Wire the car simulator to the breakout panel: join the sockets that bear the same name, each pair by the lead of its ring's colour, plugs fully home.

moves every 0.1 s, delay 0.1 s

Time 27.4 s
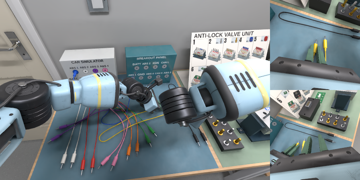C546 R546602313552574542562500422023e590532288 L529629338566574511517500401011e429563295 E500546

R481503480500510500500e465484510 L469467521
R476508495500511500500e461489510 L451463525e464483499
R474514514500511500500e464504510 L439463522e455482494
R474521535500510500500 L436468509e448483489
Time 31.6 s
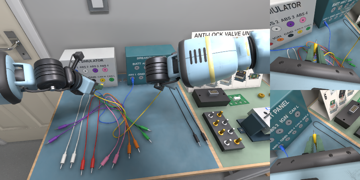C546 R529603356529574561590500457011e578529292 L456603348532574559588500453011e376543276 E500546

R497528520500471500500e518512497 L497529522500468500500e530521523
R498525520500472500500 L497526522500469500500e534520523
R499520519500477501500e516518497 L498521521500474500500e531516519
R498512519500482501500e513519498 L498512520500480500500
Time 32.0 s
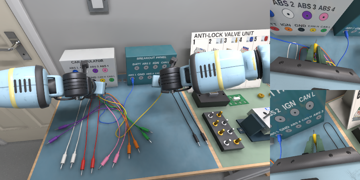C546 R528613364505574567600500493011e583533291 L454614356506575566600500492011e386551283 E500546

R499506517500490500500 L498505516500489500500
R499502513 L498502512
R498499509 L499500509
R499500505 L500500505
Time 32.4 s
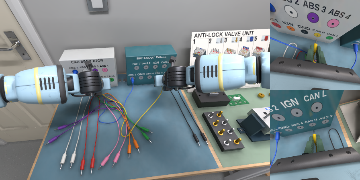C546 R528616371493574567599500511011e585539291 L453617364493574566599500510011e395553288 E500546

R500501502 L500500502
hold
R500500500
hold
